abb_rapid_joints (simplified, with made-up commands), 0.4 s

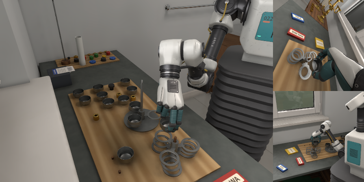R joints 34 3 107 18 -102 -31, 555 -204 918, 10 -13 -99, 80 60 0, 47, tips 15 17 124, 24 80 125, 6 79 125, -10 42 56, -22 42 51. Torso joints 304. Base. Camera 1007 -39 1320, -72 -46 -52, -53 85 0
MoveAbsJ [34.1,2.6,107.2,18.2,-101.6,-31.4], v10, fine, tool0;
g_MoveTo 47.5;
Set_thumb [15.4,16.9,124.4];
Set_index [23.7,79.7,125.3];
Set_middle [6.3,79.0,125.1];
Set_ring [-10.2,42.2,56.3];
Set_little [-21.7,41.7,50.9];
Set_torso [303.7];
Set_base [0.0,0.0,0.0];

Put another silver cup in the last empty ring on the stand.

MoveAbsJ [18.1,23.6,121.4,39.2,-94.5,-26.0], v300, fine, tool0;
g_MoveTo 32.5;
Set_thumb [16.2,29.9,122.4];
Set_index [23.4,72.8,124.4];
Set_middle [6.7,72.1,124.2];
Set_ring [-10.3,43.3,55.3];
Set_little [-21.4,41.7,50.8];
Set_base [0.0,0.1,0.0];
